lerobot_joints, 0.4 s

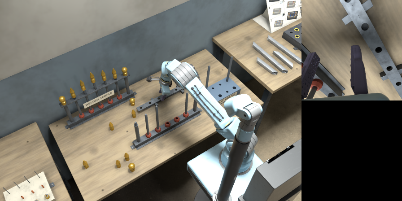R joints -21 51 -29 93 40 54 60, 641 77 123, 10 25 -96, 93 -37 0, 49. Torso joints 520. Base. Camera -380 672 1562, 55 -28 -79, -52 -85 -6
{"j1.pos": -21.1, "j2.pos": 51.5, "j3.pos": -28.6, "j4.pos": 92.8, "j5.pos": 40.1, "j6.pos": 54.0, "j7.pos": 59.5, "grip.pos": 69, "t1.pos": 520.2, "forward.pos": 0.0, "left.pos": 0.0, "turn_left.pos": 0.0}

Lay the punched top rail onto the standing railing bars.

{"j1.pos": -20.0, "j2.pos": 57.9, "j3.pos": -31.0, "j4.pos": 81.9, "j5.pos": 25.9, "j6.pos": 60.4, "j7.pos": 55.7, "grip.pos": 69, "t1.pos": 520.3, "forward.pos": 0.0, "left.pos": -0.1, "turn_left.pos": 0.0}
